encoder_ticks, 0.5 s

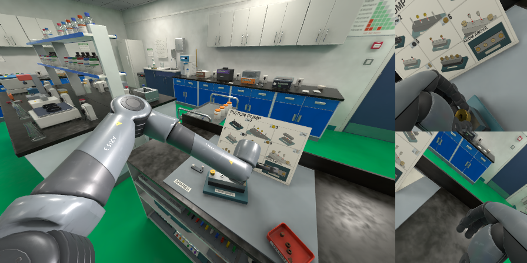R joints 36 125 -45 112 -77 41 -154, 489 -414 222, 0 1 -100, 97 -22 0, 56, tips 17 11 124, 27 83 125, 6 83 124, -16 83 121. L joints 98 48 -103 113 61 -61 98, 570 6 108, -10 0 -99, -99 -1 11, 15, tips 16 -30 123, 25 -61 125, 6 -61 124, -13 -42 58. Torso joints 606. Base. Camera 132 36 584, 78 34 -52, 40 -92 0
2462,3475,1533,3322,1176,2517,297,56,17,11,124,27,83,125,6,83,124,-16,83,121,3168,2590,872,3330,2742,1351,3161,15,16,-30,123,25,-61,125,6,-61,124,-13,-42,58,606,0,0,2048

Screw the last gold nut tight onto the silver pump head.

2463,3478,1531,3322,1179,2515,293,56,17,11,124,27,82,125,6,83,124,-15,84,121,3197,2651,843,3291,3013,1677,2379,0,18,-46,118,24,-52,122,6,-54,121,-13,-42,57,605,0,0,2048
